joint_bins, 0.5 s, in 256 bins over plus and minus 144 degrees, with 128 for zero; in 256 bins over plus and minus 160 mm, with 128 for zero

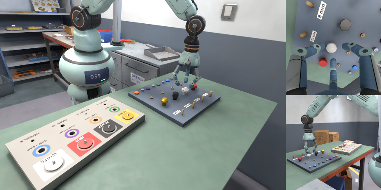R joints -28 41 87 -5 45 -153, 487 265 84, 0 -1 -100, -100 -8 0, 50, tips 0 -33 147, 28 17 146, -29 16 146. Torso joints 282. Base. Camera 922 -316 383, -70 53 -47, 59 81 4

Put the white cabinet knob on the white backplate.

127 129 127 128 128 125 90 128 128 128 128 128 128 128 128 128 128 128 128 128
